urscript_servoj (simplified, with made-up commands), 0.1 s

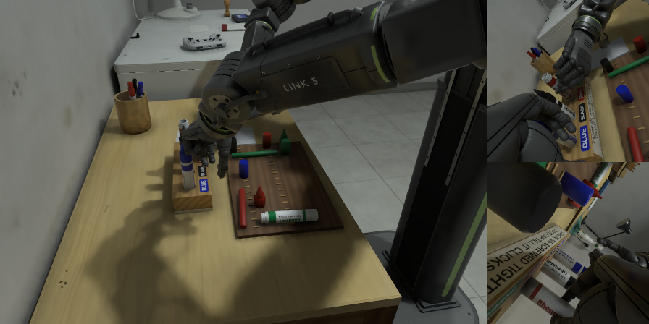R joints 59 28 -105 87 -70 -28 53, 570 23 842, 96 19 -18, -20 98 -2, 8, tips 13 24 104, 13 52 106, 6 38 52, -9 36 47, -18 35 43. L joints 82 49 -108 92 108 -32 -37, 527 160 857, 0 -2 -100, -41 91 -2, 31, tips 13 -17 104, 20 -61 105, 5 -61 106, -8 -34 55, -18 -33 50. Torso joints 734. Base. Camera 555 682 1195, -13 -83 -54, -99 16 -1
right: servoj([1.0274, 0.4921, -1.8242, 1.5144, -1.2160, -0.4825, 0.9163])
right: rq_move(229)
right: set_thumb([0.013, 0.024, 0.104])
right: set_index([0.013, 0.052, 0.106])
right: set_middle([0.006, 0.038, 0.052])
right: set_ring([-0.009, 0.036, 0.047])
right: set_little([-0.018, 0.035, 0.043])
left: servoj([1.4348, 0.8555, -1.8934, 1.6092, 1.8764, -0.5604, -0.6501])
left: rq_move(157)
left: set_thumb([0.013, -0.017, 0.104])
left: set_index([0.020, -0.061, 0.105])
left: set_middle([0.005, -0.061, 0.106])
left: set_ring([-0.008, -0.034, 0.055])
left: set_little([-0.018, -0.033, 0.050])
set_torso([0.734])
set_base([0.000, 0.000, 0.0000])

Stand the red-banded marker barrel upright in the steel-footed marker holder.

right: servoj([1.0120, 0.4818, -1.8221, 1.4881, -1.2529, -0.4836, 0.9455])
right: rq_move(255)
right: set_thumb([0.014, 0.033, 0.101])
right: set_index([0.014, 0.043, 0.103])
right: set_middle([0.006, 0.038, 0.053])
right: set_ring([-0.009, 0.035, 0.047])
left: rq_move(156)
left: set_index([0.020, -0.062, 0.105])
left: set_little([-0.017, -0.033, 0.049])
set_base([0.000, 0.000, -0.0001])
